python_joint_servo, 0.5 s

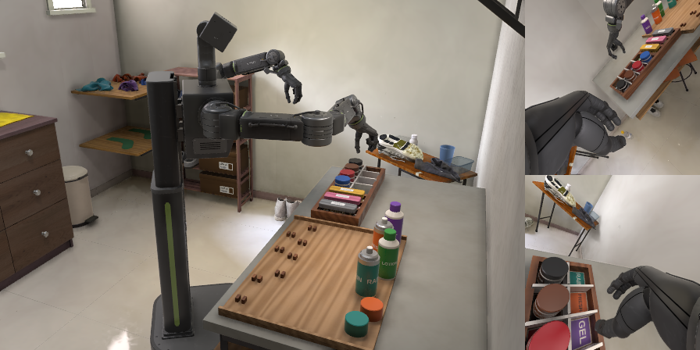R joints 90 28 -89 87 63 -65 50, 622 -57 170, 0 1 -100, 97 26 0, 41, tips 13 13 105, 20 67 105, 5 66 105, -8 34 55, -18 33 50. L joints 143 87 -124 115 -69 70 163, 429 332 273, 0 -1 -100, -71 71 -1, 15, tips 13 -25 105, 20 -53 105, 5 -54 105, -9 -34 55, -18 -33 50. Torso joints 681. Base. Camera -16 -1639 734, 15 92 -37, 99 -16 0
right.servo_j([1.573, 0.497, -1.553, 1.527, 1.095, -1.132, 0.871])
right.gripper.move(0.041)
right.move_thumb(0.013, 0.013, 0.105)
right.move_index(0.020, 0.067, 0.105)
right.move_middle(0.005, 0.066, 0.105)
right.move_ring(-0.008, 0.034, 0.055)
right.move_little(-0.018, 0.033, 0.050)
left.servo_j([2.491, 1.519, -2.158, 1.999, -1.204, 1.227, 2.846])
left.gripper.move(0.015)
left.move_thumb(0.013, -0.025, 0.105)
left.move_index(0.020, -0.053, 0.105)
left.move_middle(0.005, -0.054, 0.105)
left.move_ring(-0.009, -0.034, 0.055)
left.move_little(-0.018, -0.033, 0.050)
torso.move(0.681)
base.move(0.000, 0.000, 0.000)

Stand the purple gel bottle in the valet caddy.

right.servo_j([1.566, 0.892, -1.518, 1.690, 1.224, -1.072, 0.617])
right.gripper.move(0.042)
right.move_index(0.020, 0.066, 0.105)
right.move_middle(0.005, 0.067, 0.105)
right.move_ring(-0.008, 0.034, 0.056)
left.servo_j([2.487, 1.522, -2.161, 2.002, -1.209, 1.222, 2.843])
left.move_thumb(0.012, -0.025, 0.104)
torso.move(0.684)
